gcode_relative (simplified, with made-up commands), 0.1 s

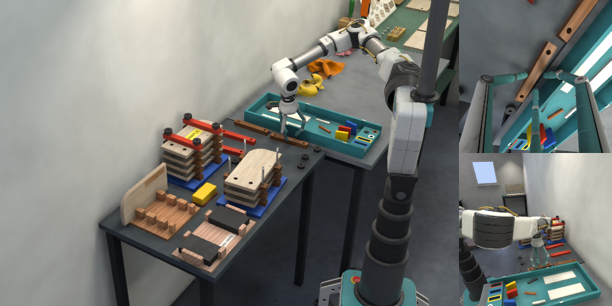R 437 -405 40, -6 -20 -98, -28 -94 21, 41, tips 0 -27 199, 23 14 199, -23 14 199. Base. Camera 239 1746 1437, 17 -80 -57, -98 -21 0

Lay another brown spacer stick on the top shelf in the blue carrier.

G91 G1 X-0.4 Y-1.5 Z-3.4 A0.0 B0.0 C0.0 S30.5
M100 (thumb) 0.0 6.0 0.0
M100 (index) -5.0 -3.0 0.0
M100 (middle) 5.0 -3.0 0.0
